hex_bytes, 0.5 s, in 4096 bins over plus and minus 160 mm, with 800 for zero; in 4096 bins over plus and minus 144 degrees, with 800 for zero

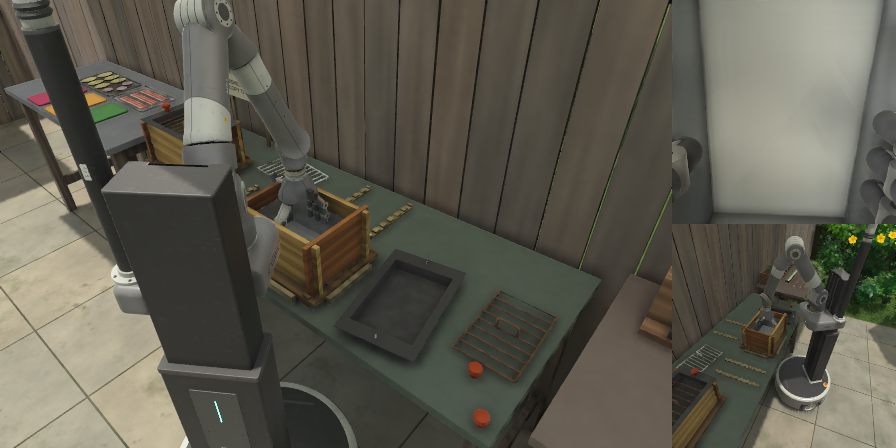R -146 884 1191, -1 100 -1, 67 1 74, 127, tips 0 -75 177, 30 74 179, 0 75 179, -30 75 179. Base. Camera 1016, -2 59 80, 100 4 0

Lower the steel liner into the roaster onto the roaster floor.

7FF7F780E80080080038F80086A8008007BE7FA8007AF7F98007AB7F7800800800
